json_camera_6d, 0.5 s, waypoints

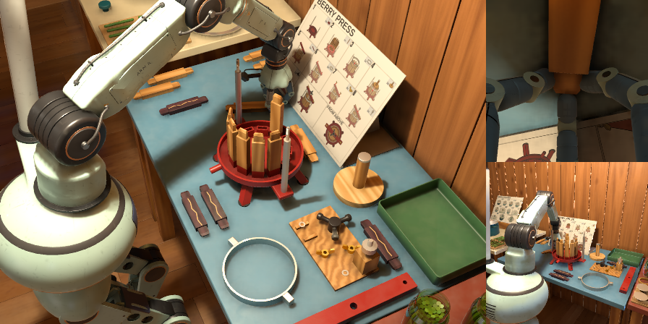R 93 -171 1688, 1 68 73, 38 -68 63, 18, tips 0 -19 146, 15 12 145, -10 6 143. Base. Camera 1136, -1 -68 -73
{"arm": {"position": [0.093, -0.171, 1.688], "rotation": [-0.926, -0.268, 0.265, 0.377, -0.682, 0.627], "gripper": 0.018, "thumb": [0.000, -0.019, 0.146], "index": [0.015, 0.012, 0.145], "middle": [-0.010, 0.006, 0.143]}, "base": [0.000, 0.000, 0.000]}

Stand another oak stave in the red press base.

{"arm": {"position": [0.092, -0.208, 1.648], "rotation": [-0.926, -0.268, 0.265, 0.377, -0.682, 0.627], "gripper": 0.002, "thumb": [0.000, -0.013, 0.144], "index": [0.009, 0.004, 0.142], "middle": [-0.009, 0.005, 0.142]}, "base": [0.000, 0.000, 0.000]}
